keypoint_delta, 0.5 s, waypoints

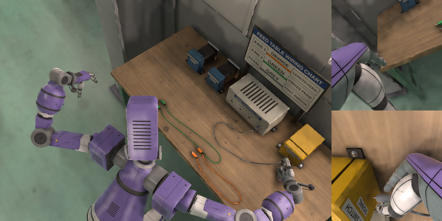R 607 1515 576, 7 -1 100, 1 100 1, 14, tips 15 26 125, 15 67 126, 6 43 72, -10 40 66. L -416 1343 918, 0 100 0, -61 0 -79, 96, tips 15 12 123, 21 -106 124, 4 -106 125, -13 -107 122. Base. Camera 1565, 0 86 50, 100 1 0

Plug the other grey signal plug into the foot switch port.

R486499500511506500511497499t500501499i500499500m500500501r500500500 L500500500 B500500500
